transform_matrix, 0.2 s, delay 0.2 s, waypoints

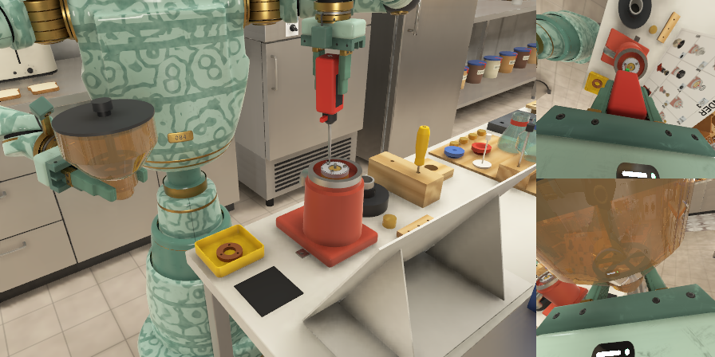R 516 -105 1080, 69 70 -18, 71 -70 0, 52. L 357 287 1137, 2 0 -100, 84 54 2, 42. Base. Camera 1086 -38 1374, -85 22 -49, 27 96 -3
right matrix: 0.123 0.710 0.694 0.516 0.131 -0.704 0.698 -0.105 0.984 0.005 -0.179 1.080; gripper: 0.052
left matrix: -0.541 0.841 0.019 0.357 0.841 0.541 0.003 0.287 -0.008 0.018 -1.000 1.137; gripper: 0.042
base: 0.000 0.000 0.000

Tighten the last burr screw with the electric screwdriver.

right matrix: 0.124 0.721 0.682 0.516 0.130 -0.693 0.709 -0.104 0.984 0.001 -0.180 1.080; gripper: 0.041
left matrix: -0.539 0.842 0.011 0.357 0.842 0.540 -0.009 0.287 -0.013 0.005 -1.000 1.128; gripper: 0.034
base: 0.000 0.000 0.001
